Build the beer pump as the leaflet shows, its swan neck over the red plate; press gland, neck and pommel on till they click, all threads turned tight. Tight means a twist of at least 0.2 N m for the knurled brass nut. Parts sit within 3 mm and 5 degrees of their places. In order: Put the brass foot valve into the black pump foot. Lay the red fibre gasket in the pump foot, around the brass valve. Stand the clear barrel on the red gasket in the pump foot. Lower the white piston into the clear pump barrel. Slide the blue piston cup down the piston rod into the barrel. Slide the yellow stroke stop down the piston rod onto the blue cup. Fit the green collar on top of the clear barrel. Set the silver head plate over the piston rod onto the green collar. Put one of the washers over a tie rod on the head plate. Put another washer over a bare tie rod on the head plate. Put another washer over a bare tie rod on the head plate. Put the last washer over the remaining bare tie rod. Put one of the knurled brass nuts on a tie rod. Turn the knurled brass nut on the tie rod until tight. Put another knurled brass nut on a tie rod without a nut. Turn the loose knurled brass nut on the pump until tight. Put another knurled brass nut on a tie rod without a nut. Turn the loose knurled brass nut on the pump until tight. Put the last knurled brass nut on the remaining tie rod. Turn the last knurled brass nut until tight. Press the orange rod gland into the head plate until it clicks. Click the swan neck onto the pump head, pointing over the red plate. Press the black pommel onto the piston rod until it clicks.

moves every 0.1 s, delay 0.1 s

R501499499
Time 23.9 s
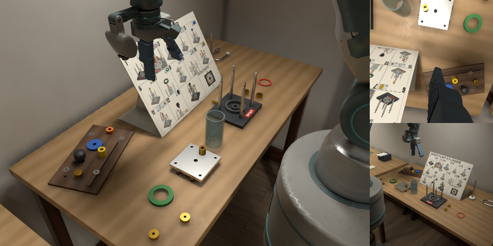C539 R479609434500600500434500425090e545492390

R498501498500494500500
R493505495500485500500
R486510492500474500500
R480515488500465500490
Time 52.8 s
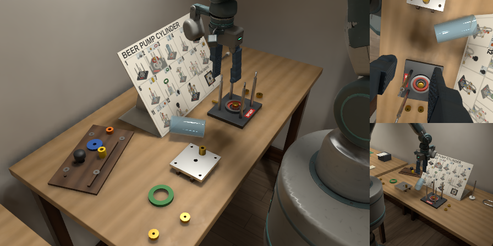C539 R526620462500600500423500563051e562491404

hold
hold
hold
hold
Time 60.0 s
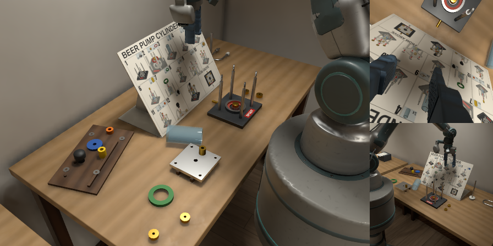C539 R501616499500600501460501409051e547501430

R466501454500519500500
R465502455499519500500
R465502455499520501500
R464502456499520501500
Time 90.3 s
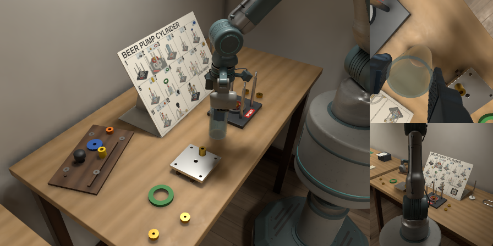C539 R527646444499600500489500401057e603522456

R510449520500508500500
R511448521500509500500
R510448521500509499500
R510449522501509499500
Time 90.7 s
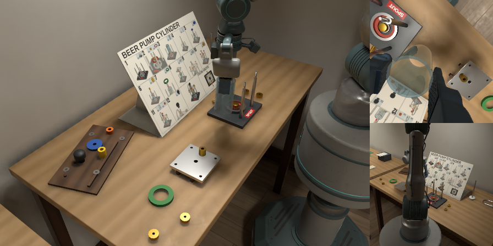C539 R530625452499600499477499403057e617517460

R510454523501509500500
R512462526500510500500
R515477533500513500500
R517494538500515500500
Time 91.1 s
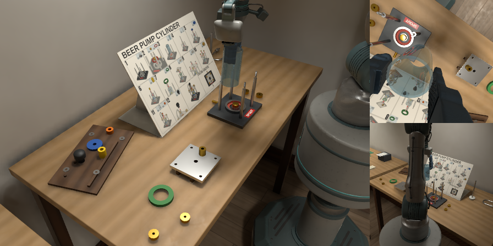C539 R535607463499600499463499407057e627515462

R515513533501513500500
R511528525501510499500
R508542516501506499500
R506550511501504500500
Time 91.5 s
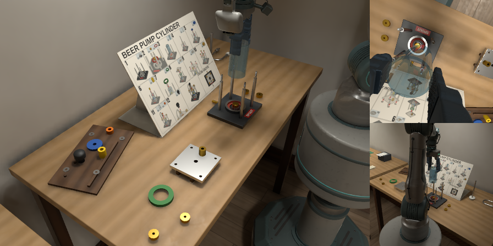C539 R539613474499600499449499414057e628515464

R505552508501503501500
R504550507500503501500
R503541505
R503529502500501500500
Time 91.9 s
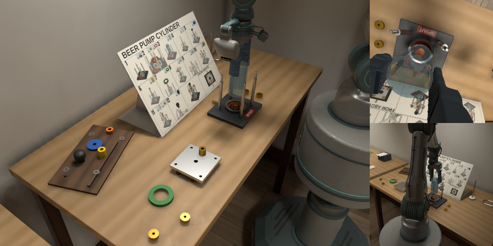C539 R541637479499600499444499417057e616517466

R502514501
R502504500
hold
hold
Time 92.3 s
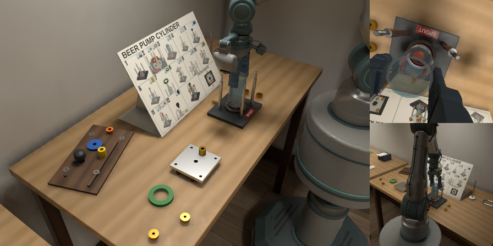C539 R541643479499600499444499417057e614518467

hold
hold
hold
R501498500
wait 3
R501500500
R501501499
R502503499
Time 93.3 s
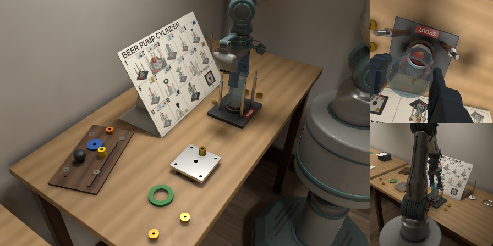C539 R541643479499600499444499417057e613518467

R502503499
R502503500
R501503500
R501503500
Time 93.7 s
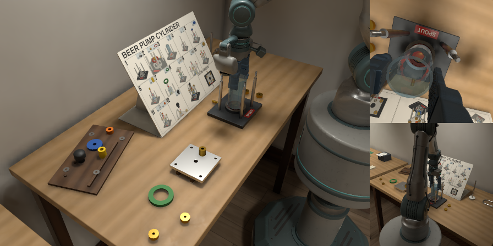C539 R541645479499600499444499417057e612518467

R502503500
R502503500
R501498500
R501498500
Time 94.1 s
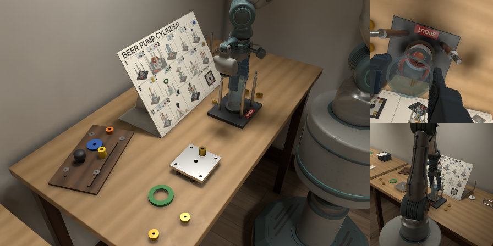C539 R541646479499600500444500417057e612518467

hold
R502499500
hold
hold
R502493500
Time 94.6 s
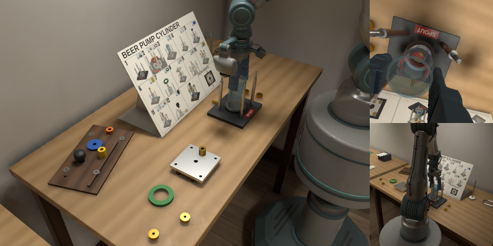C539 R541646479499600499444499417057e612518467

R502488500
R502489500
hold
hold
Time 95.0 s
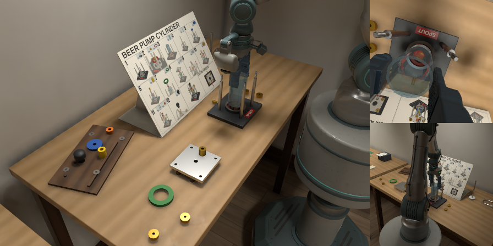C539 R542642479499600499444499417057e614518467

hold
R501499500
R501501500
R501503500
R501504500
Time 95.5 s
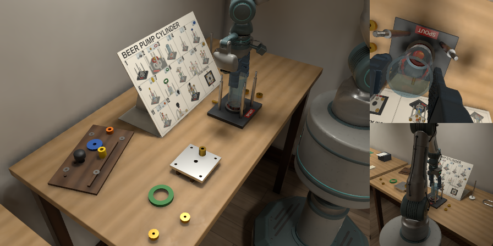C539 R541643479499600499444499417057e613518467

R501504500
R501503500
R501503500
R502503500
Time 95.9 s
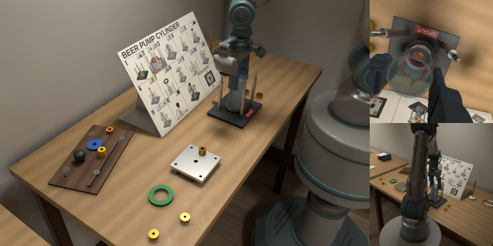C539 R541645479499600499444499417057e612518467

R502503500
R501498500
R501498500
hold
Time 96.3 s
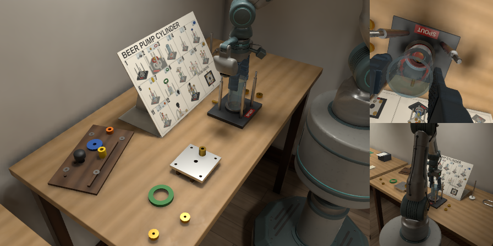C539 R541645479499600500444499417057e612518467

hold
hold
hold
R502493500
R502488500
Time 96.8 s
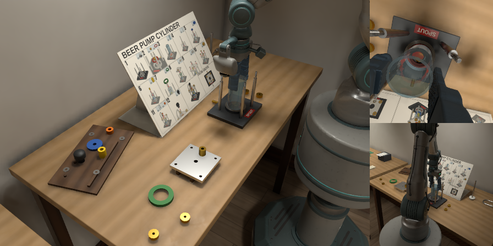C539 R541645479499600499444499417057e612518467

R502489500
R501495500
hold
hold
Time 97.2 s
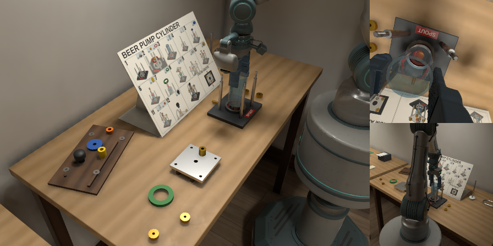C539 R541643479499600499444499417057e614518467

hold
R501501500
R501503500
R501504500
R501504500
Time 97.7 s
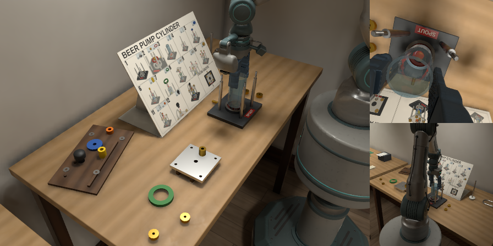C539 R541644479500600499444499417057e613518467

R502504500
R502503500501501500500
R502503500
R501503500
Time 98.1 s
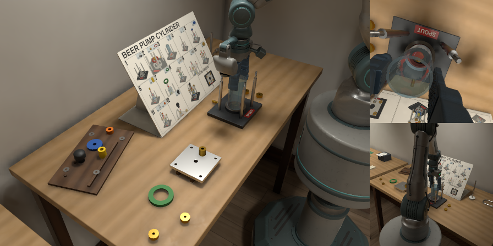C539 R541646479499600500443500418057e612518467

R501503500
R501502500
hold
hold
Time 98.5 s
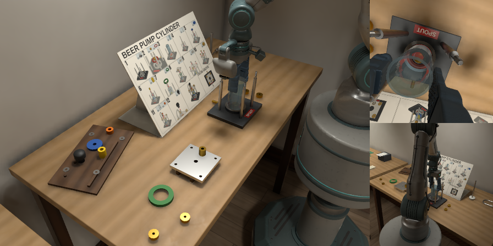C539 R541647479500600500443500418057e611519467

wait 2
R502500500500500501510
R502500500500500501508
hold
R501500500
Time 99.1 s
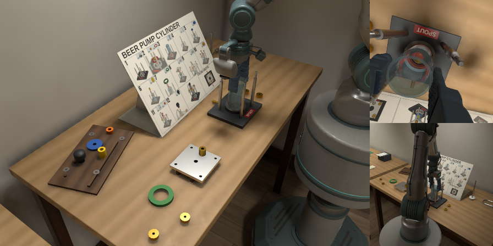C539 R541647479499600500443500418065e611519467

hold
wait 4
R501499499
hold
hold
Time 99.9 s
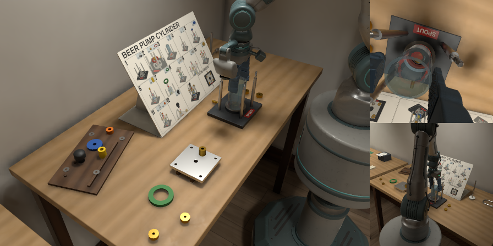C539 R541648478499600500443500418066e611519467

hold
R501487501
R501476502
R501468507500499500500
R499467514500497500500
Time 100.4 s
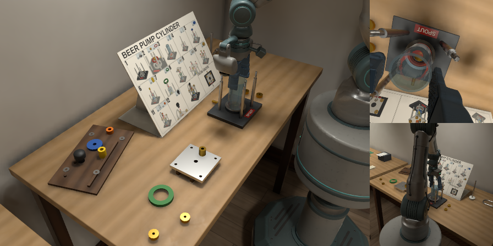C539 R541642479499600500443500418066e616517467

R496469528500495499500
R494475539500494499490
R493482547500493500500
R494486550500492500481
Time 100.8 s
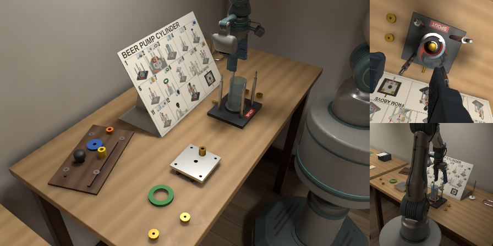C539 R539630492499600500449499414057e617517470

R494489551501491500500
R493492551501491500490
R493494551501492500500
R493495552501492500490
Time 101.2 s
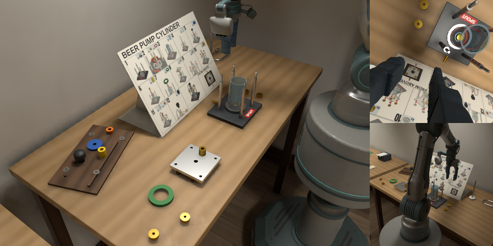C539 R535626513499600499461499408035e611519477

R493494552501492500500
R493494551501491500496
R493494551501491500500
R493495550501492500500
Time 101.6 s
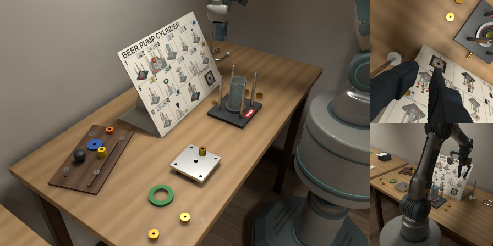C539 R532624535500600499472499404020e604524488

R493499549501492500500
R493503546501493500500
R495508537501494500500
R497509525501496500500
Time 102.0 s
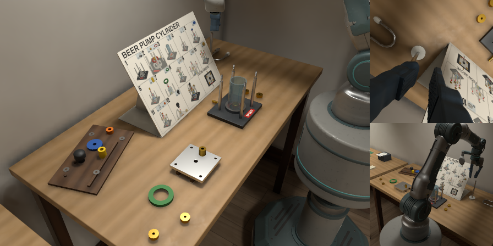C539 R528624555500600499483499401020e598531499

R499506511
R500501503
R501499499501500501500
hold
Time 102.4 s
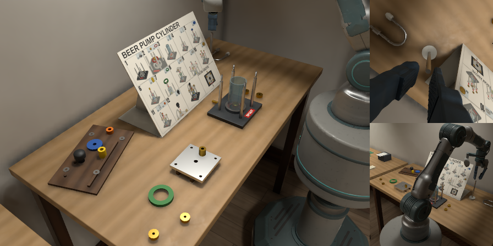C539 R528627560500600500486500401020e597533501

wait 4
R500499499
hold
hold
hold
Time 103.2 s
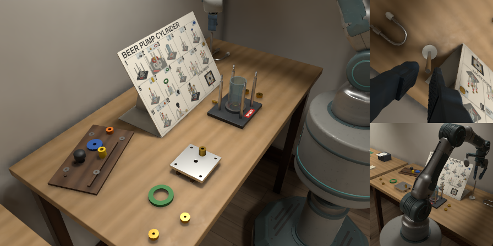C539 R528627560499600500486500401020e597533501

R501506499
R502513499
R502519499
R501519499
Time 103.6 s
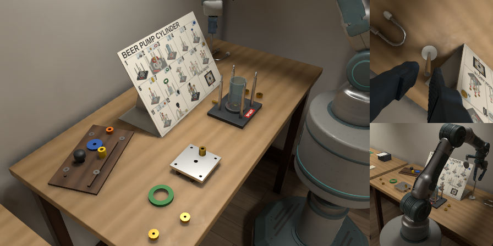C539 R528632560500600500486500401020e596534502

R501518499
R501515499
R501508499
hold
